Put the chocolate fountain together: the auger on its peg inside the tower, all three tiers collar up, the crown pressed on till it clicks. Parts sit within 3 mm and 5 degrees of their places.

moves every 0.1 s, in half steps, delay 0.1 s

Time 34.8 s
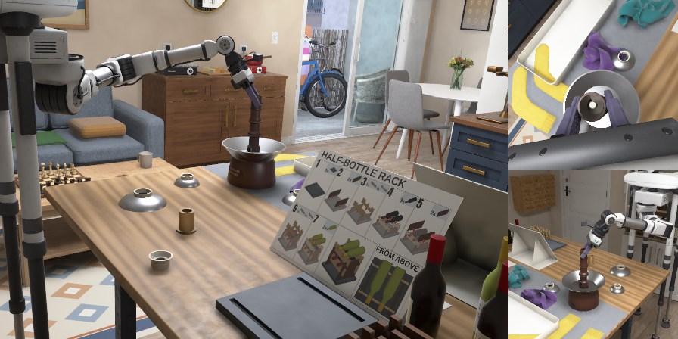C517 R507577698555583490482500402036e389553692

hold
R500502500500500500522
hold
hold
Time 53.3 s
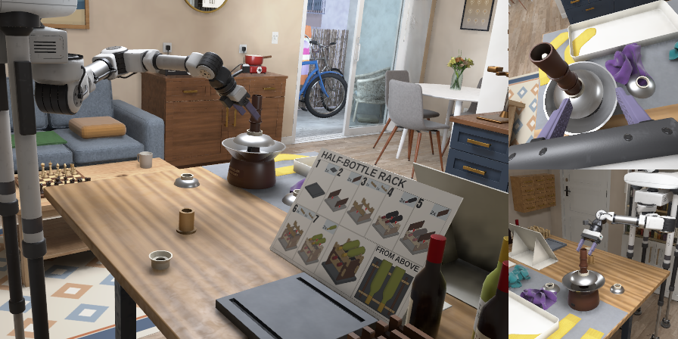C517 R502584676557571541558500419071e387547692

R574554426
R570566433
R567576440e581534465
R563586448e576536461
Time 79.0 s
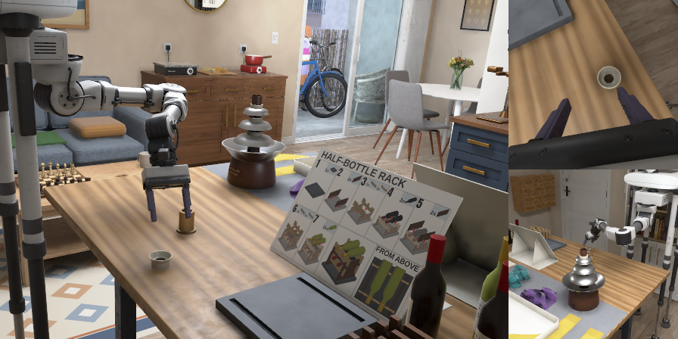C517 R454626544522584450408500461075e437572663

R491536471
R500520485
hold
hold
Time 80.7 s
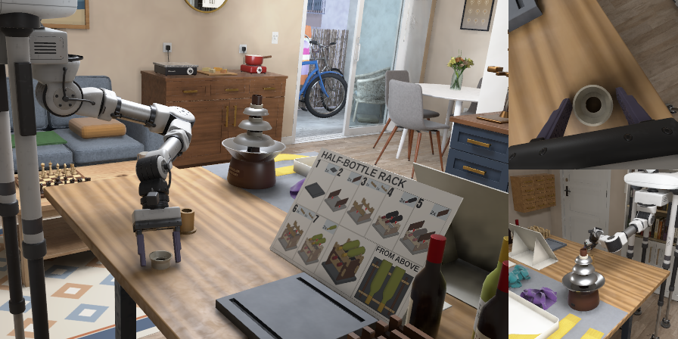C517 R452646528520584449407500464065e444587648

hold
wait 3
R500480500
R503458505
R508434525500498500500
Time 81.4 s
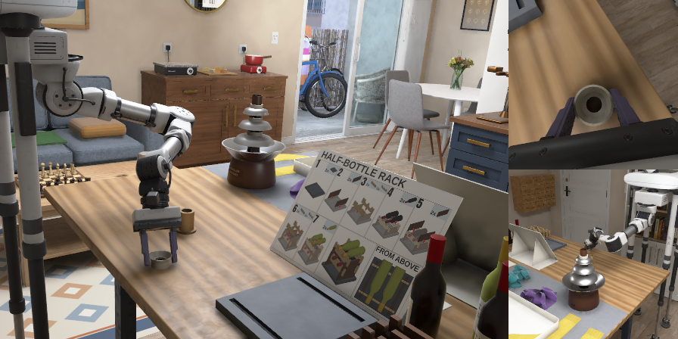C517 R452645528520584449407500464054e444587648

R515420547500494500500
R524418570500488500500
R530426584500484500500e456440576
R532434593500480500500e445444579
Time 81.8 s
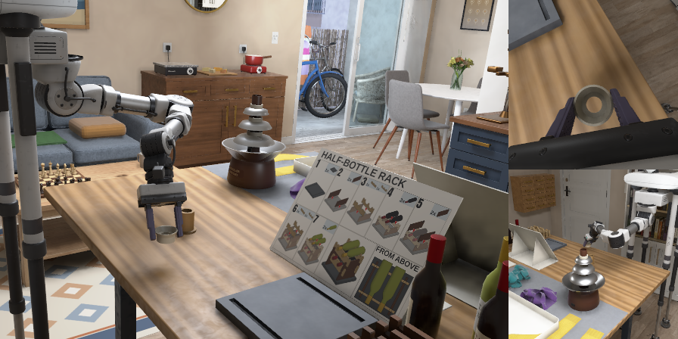C517 R455631537522584450408500460054e441577656

R533436597500476500500e437450577
R533440599500474502500e431460571
R534442601500476502500e423466569
R536444602500476500500
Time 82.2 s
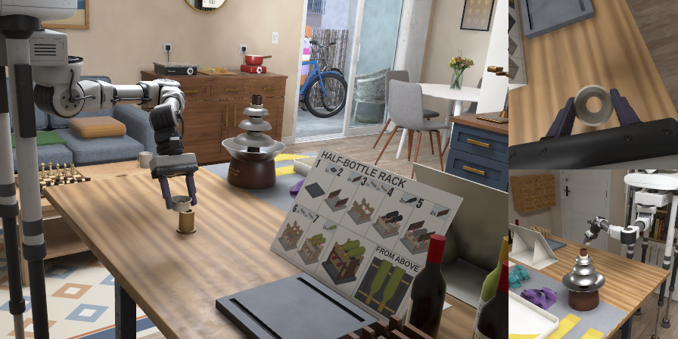C517 R461618556529584454416500446054e429567672

R536446604502474500500
R534448603502474500500
R534446603500474500500
R534448603500476500500
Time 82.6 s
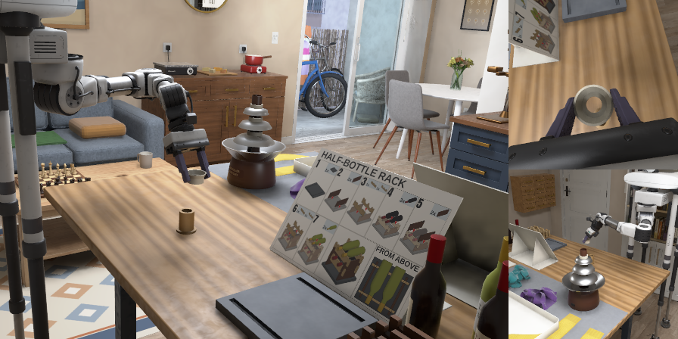C517 R468607577536584460426500433054e413561684

R535450606500476500500
R535450606500474500500
R535450606500474500500
R533450605500474500500
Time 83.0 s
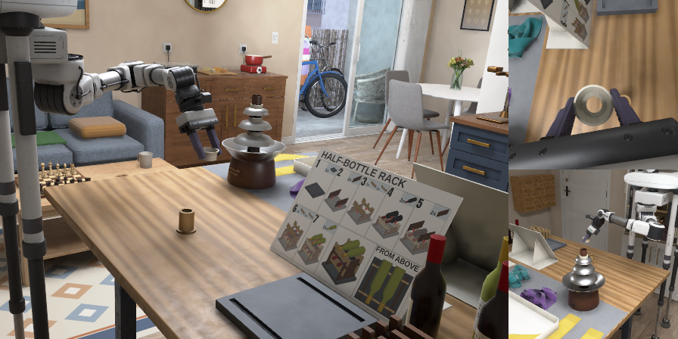C517 R475596597543584466439500421054e398557690

R535452606500476500500
R533452605500474500500
R533452605502474500500
R533452605502474500500
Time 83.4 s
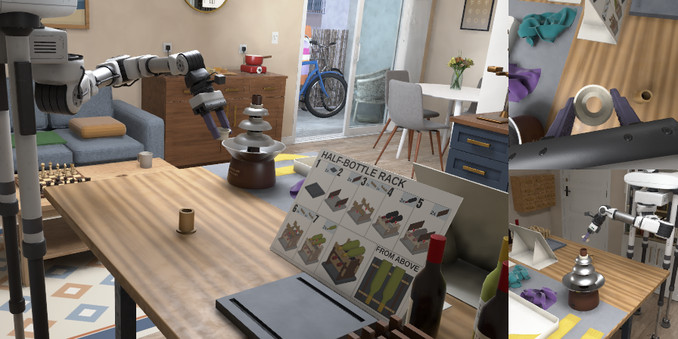C517 R482586619548584474454499411054e387554693

R535452608500474500500
R535454608500474498500
R533454607500474498500
R533454607502476500500
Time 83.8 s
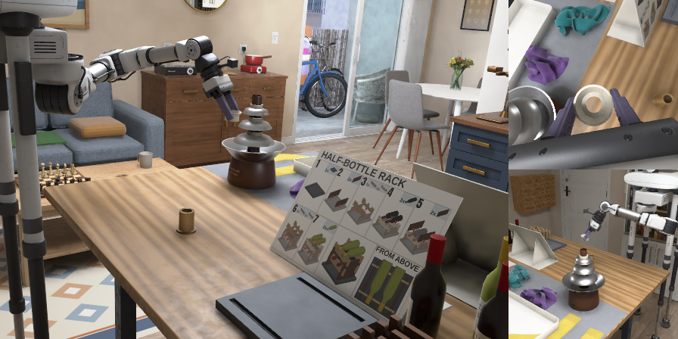C517 R489577640552584483470499404054e382549693

R533456607500476500500
R533458607500474500500
R532460609500474500500e512486495
R534460610502474500500
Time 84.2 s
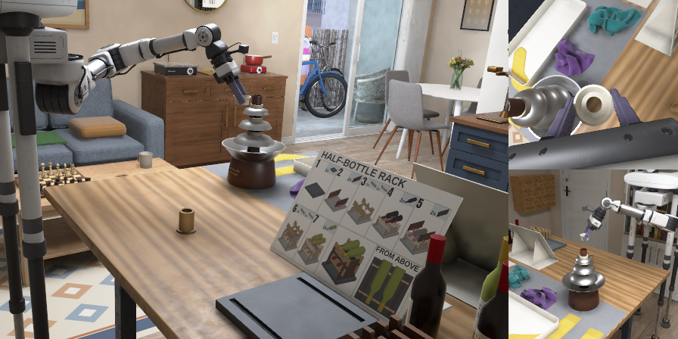C517 R495568662554584492487499401054e382545693

R534464610502476499500
R532468609502478499500
R531478607500482500500
R528496592500488500500
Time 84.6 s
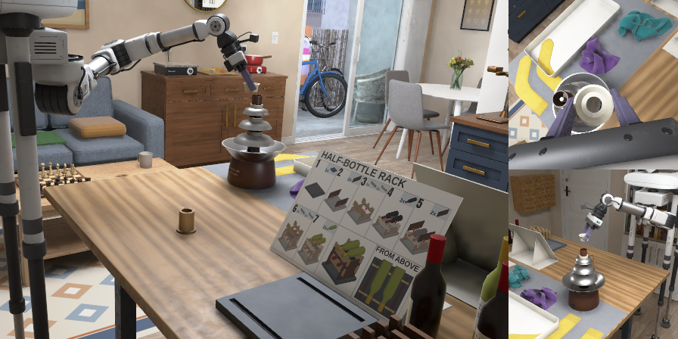C517 R503560686554584502505500400054e387541691

R524516570
R513530540502496499500
R506532516
R501522502
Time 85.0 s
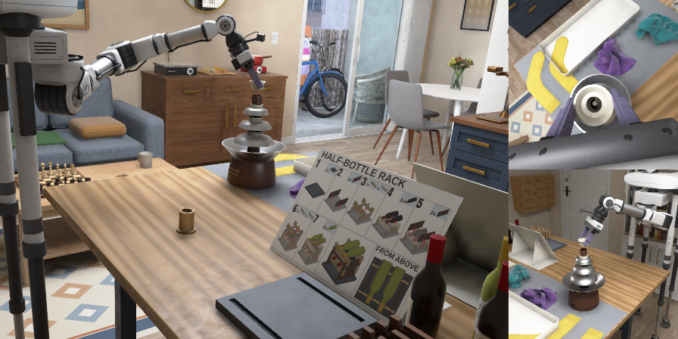C517 R507562699554584505509499400054e390543690

hold
hold
hold
R500502500
R500504500
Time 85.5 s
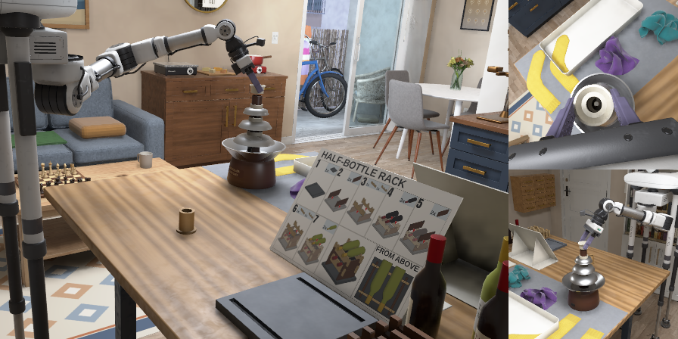C517 R507565699554584505510500400054e390544691

R500508498
R502508499
R502510499
R500510500
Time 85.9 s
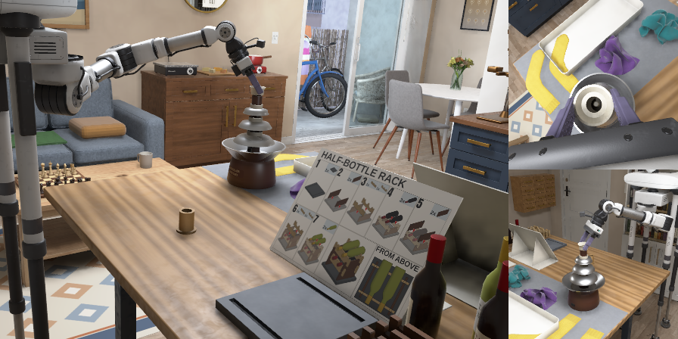C517 R507566699554584505510500400054e390545691

R500510500
R500510500
R500512500
R500512500
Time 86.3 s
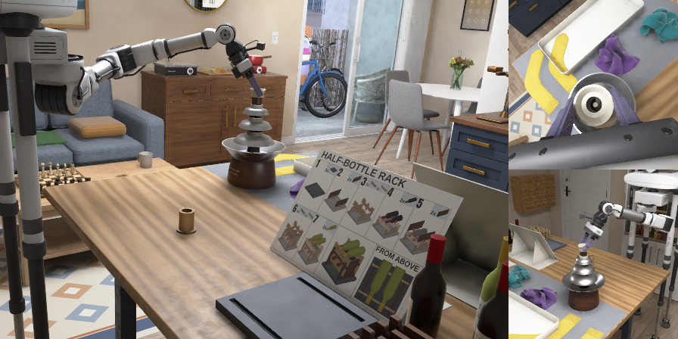C517 R507568699554584505510500400054e389546691

R500512500
R500512500
R498512500
R500500500500500500500
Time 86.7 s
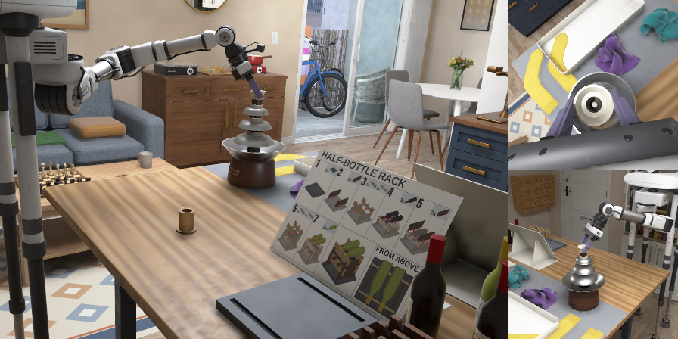C517 R507569699555584506510500400054e389547691

hold
hold
hold
hold
hold
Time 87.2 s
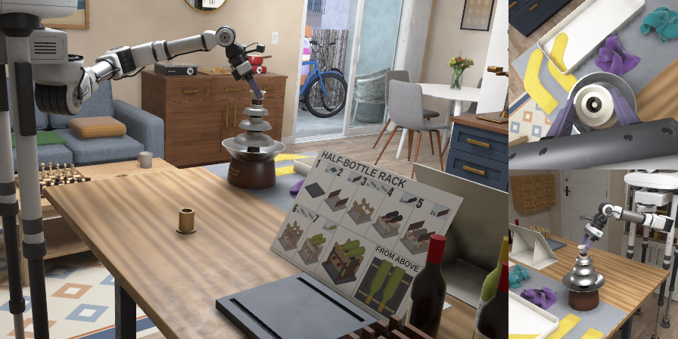C517 R507570699555584506510500400054e389547691

hold
R500498500500500502500
R500496500
hold
R498494500
hold
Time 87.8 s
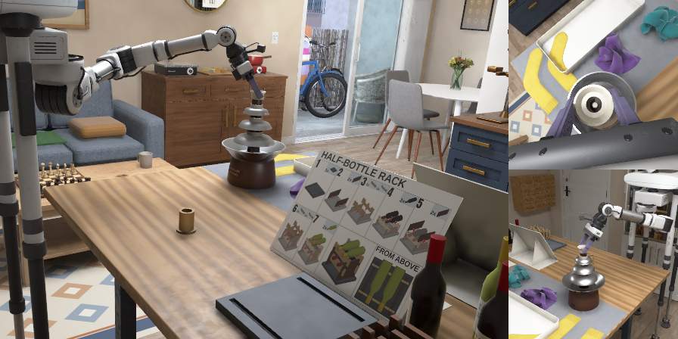C517 R507570699554584506510500400054e389546691

hold
hold
R500500500
R500502500500500500521
hold
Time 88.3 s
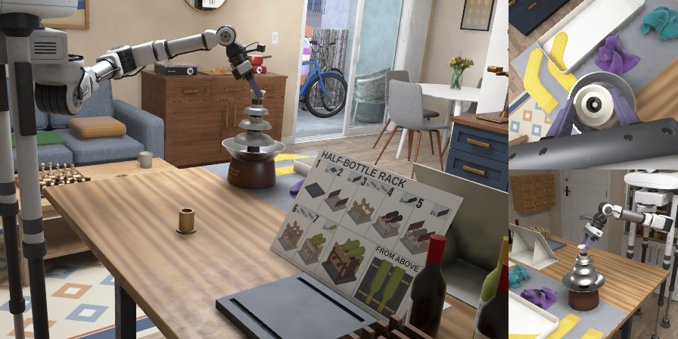C517 R507569699554584506510500400054e389546691

R498500500
hold
hold
hold
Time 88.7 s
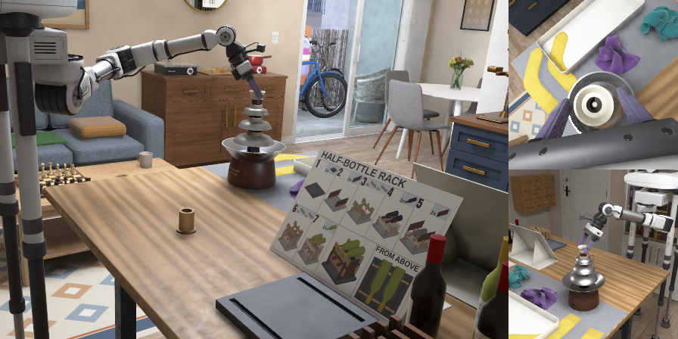C517 R507570699554584506510500400075e389546691

R498498500
R490484499
R480466499
R462442497
R450422496
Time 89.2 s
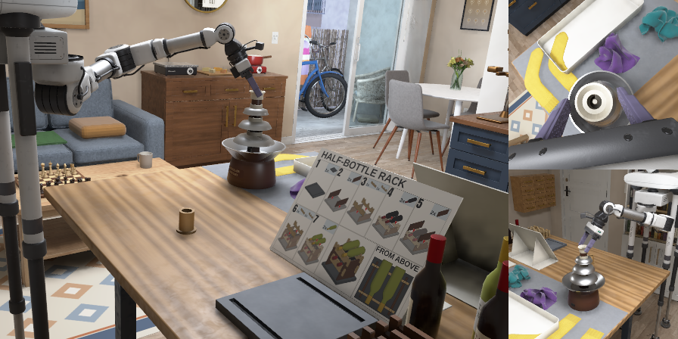C517 R505567698554584505510500400075e388545691

R448418493
R454426495
R466446498
R476462498
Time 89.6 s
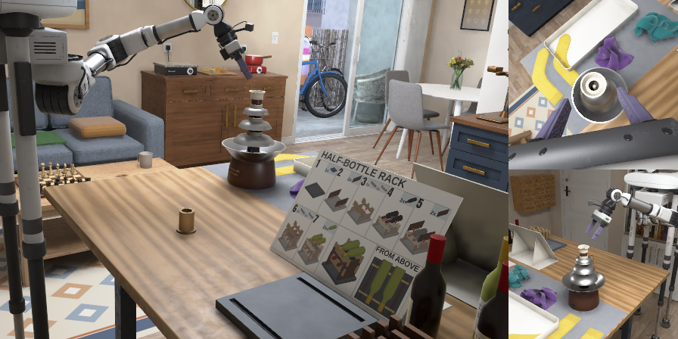C517 R496552697554584506510500401075e381538691

R488482499
R496494499
R500500500
hold
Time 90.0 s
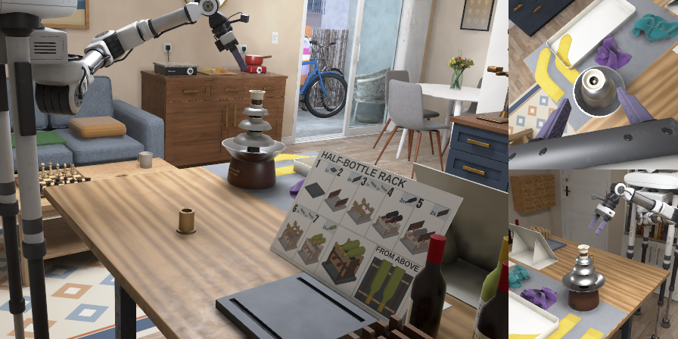C517 R492547697554584506510500401075e379535690

hold
hold
hold
hold
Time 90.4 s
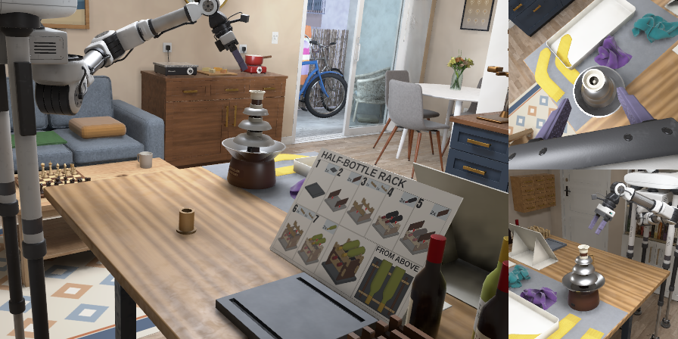C517 R492547697554584506510500400075e379535690

hold
hold
hold
hold
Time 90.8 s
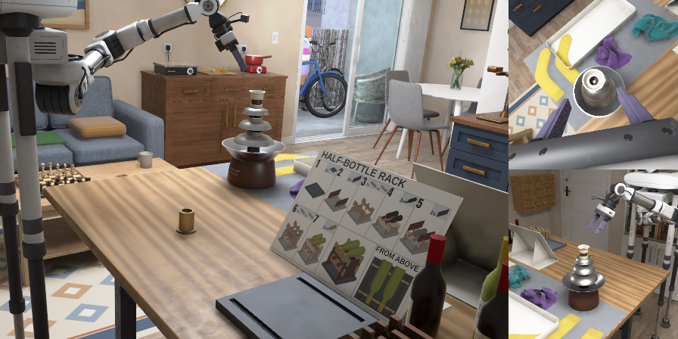C517 R492547697554584506510500400075e379535690

done
